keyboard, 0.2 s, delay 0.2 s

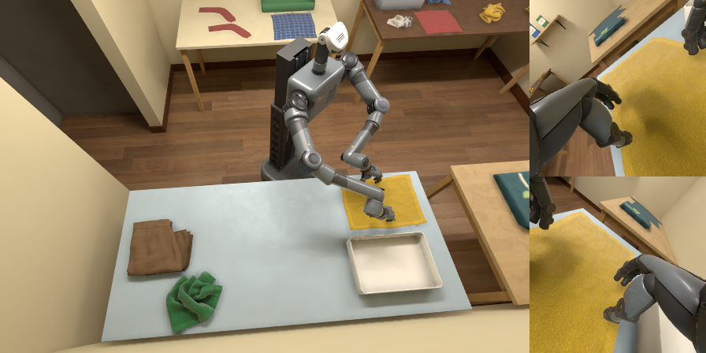R 593 1263 440, 3 100 5, 100 -3 7, 57, tips 17 10 124, 27 84 125, 6 84 125, -16 84 121. L 581 1260 639, 4 100 -3, -100 4 -8, 59, tips 17 -9 123, 27 -84 125, 6 -84 125, -16 -85 121. Base. Camera 1329, 0 88 47, 100 0 0

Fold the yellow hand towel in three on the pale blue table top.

R> f9 s1 L> f12
